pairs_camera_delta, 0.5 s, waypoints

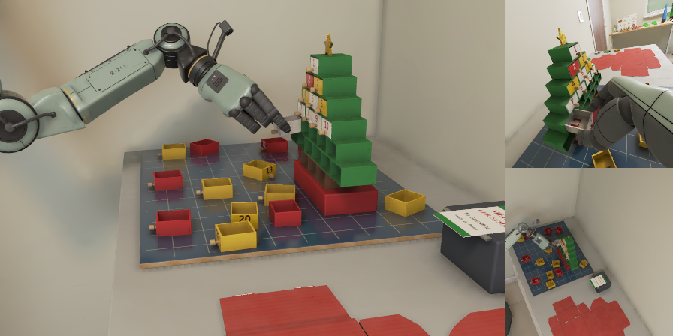R 51 -90 1020, 72 57 39, 25 31 -92, 24, tips 19 27 149, 20 84 150, 8 55 75, -13 52 68. Base. Camera 363, -1 -95 -31

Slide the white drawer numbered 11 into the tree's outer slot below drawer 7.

position x=+22 y=-9 z=+6 rotation rx=-1.6 ry=+1.7 rz=+7.2 grip=-15 thumb thumb_x=+1 thumb_y=+10 thumb_z=-2 index index_x=+1 index_y=-10 index_z=-2 middle middle_x=+0 middle_y=+0 middle_z=+0 ring ring_x=+0 ring_y=+0 ring_z=+0 | base forward=+0 left=+0 turn_left=+0.0
